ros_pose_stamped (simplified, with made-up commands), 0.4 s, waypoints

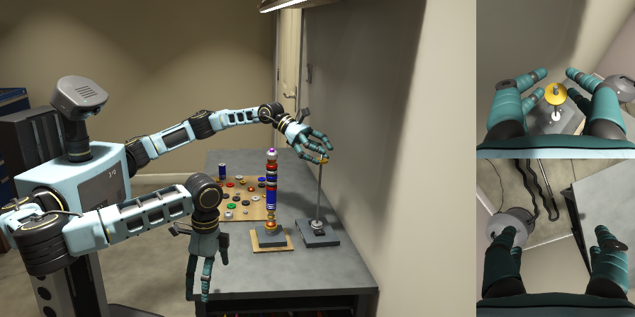R 530 -173 108, 0 0 -100, 0 100 0, 112, tips 19 -66 131, 19 66 131, -19 66 131, -19 -66 131. L 742 233 288, 82 -37 -43, -42 -91 -1, 26, tips 19 22 130, 19 -20 129, -19 -26 131, -19 27 131. Base. Camera 810 -774 658, -30 88 -36, 95 31 -2
right_pose: {position: {x: 0.5295, y: -0.1733, z: 0.1080}, orientation: {x: 0.000, y: -1.000, z: 0.000, w: 0.001}}
right_gripper: {position: 0.1117}
right_thumb: {thumb_x: 0.0186, thumb_y: -0.0658, thumb_z: 0.1312}
right_index: {index_x: 0.0186, index_y: 0.0657, index_z: 0.1312}
right_middle: {middle_x: -0.0186, middle_y: 0.0657, middle_z: 0.1312}
right_ring: {ring_x: -0.0186, ring_y: -0.0657, ring_z: 0.1312}
left_pose: {position: {x: 0.7424, y: 0.2332, z: 0.2882}, orientation: {x: 0.826, y: -0.185, z: 0.520, w: 0.110}}
left_gripper: {position: 0.0256}
left_thumb: {thumb_x: 0.0186, thumb_y: 0.0221, thumb_z: 0.1301}
left_index: {index_x: 0.0186, index_y: -0.0197, index_z: 0.1294}
left_middle: {middle_x: -0.0186, middle_y: -0.0258, middle_z: 0.1308}
left_ring: {ring_x: -0.0186, ring_y: 0.0272, ring_z: 0.1309}
base: {forward: 0.0000, left: 0.0000, turn_left: 0.000}

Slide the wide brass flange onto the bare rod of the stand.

right_pose: {position: {x: 0.5293, y: -0.1731, z: 0.1082}, orientation: {x: 0.000, y: -1.000, z: 0.000, w: 0.001}}
left_pose: {position: {x: 0.7427, y: 0.2337, z: 0.1385}, orientation: {x: 0.827, y: -0.185, z: 0.520, w: 0.111}}
left_gripper: {position: 0.0257}
left_thumb: {thumb_x: 0.0186, thumb_y: 0.0228, thumb_z: 0.1301}
left_index: {index_x: 0.0186, index_y: -0.0194, index_z: 0.1293}
left_middle: {middle_x: -0.0186, middle_y: -0.0198, middle_z: 0.1289}
left_ring: {ring_x: -0.0186, ring_y: 0.0198, ring_z: 0.1290}
base: {forward: -0.0001, left: 0.0001, turn_left: 0.000}
